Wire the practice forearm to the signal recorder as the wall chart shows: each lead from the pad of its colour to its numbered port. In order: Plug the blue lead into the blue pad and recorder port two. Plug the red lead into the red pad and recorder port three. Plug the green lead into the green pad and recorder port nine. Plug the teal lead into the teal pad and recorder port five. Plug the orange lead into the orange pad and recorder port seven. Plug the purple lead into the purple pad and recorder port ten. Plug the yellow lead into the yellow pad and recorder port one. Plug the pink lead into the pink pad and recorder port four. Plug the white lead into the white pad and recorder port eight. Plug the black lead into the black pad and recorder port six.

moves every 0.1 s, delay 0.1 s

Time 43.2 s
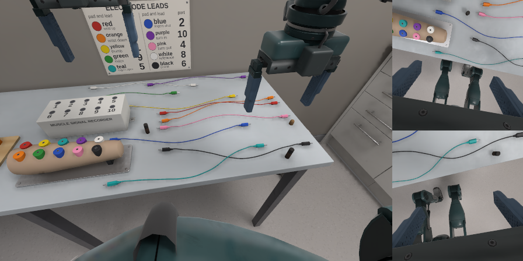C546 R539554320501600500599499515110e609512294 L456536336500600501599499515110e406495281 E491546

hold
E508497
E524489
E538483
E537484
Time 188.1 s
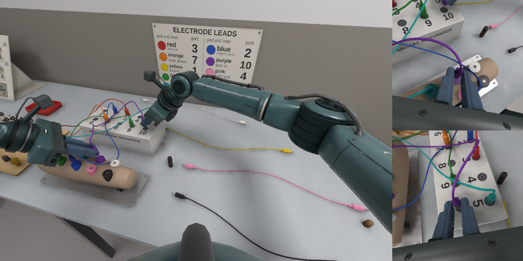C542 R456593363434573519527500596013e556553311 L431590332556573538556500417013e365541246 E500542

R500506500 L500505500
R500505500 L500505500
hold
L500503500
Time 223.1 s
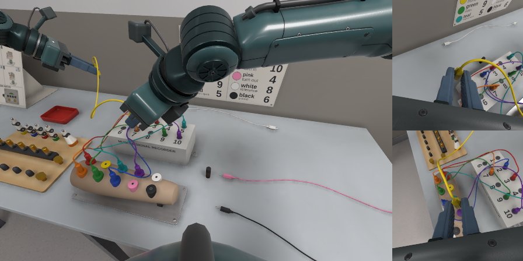C542 R469556320439573530544500590013e580510303 L422557388563564543556500417013e388536293 E500542

L501500501500500500500
L502500501
hold
hold
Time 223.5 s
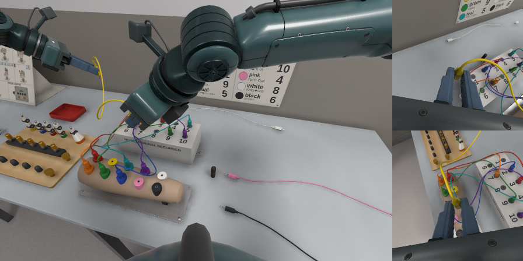C542 R469556320438573530544500590013e578510303 L422557388563564543556500417013e386536290 E500542

hold
hold
hold
hold
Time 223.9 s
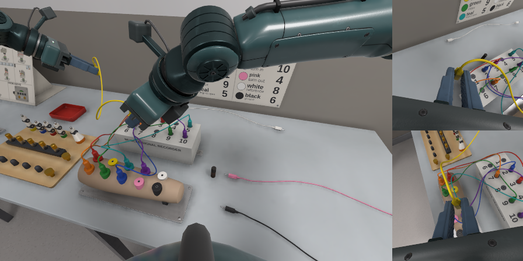C542 R469556320438573530544500590013e578510303 L422557388563564543556500417013e386536290 E500542

hold
hold
hold
R494504501 L505505498
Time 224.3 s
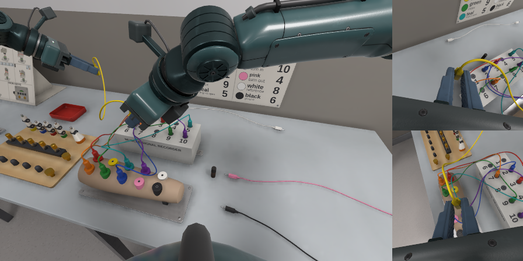C542 R469556320438573530544500590013e578510303 L422557388563564543556500417013e386536290 E500542

R487509503 L512511496
R478516506 L520519494
R470521508 L528526492
R464525510500500500500 L533530490
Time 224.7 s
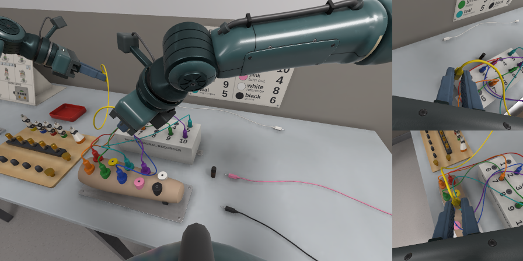C542 R461561321439573530543500590013e573512305 L428563386563564543557500417013e385538289 E500542

R463527510e462514508 L535532489
R467528509e465515506 L531532490e498508497
R473528507500500500500e473518505 L525531492
R482527505e480515503 L517528495
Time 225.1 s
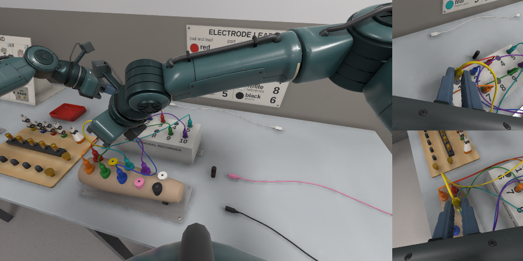C542 R446573326439573530543500590013e557519309 L443577381563564543557500418013e383543287 E500542

R491524503 L509526497
R497517501 L503518499
R500512500 L500512500
R501506500 L499505500
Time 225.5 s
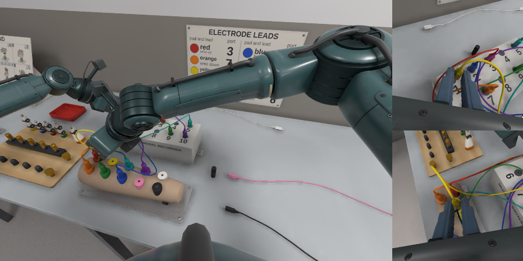C542 R442582327438573530543500590013e550524311 L446587380563564543556500417013e384547287 E500542

hold
hold
hold
R500500500
R501505499 L500501501
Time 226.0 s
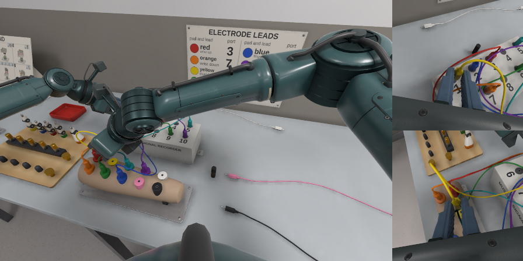C542 R443583327438573530543500590013e550525311 L446587380563564543556500417013e384547287 E500542

R502514498 L500504503
R502517498 L501507504
R501512499 L501507502
R500508500 L500506500
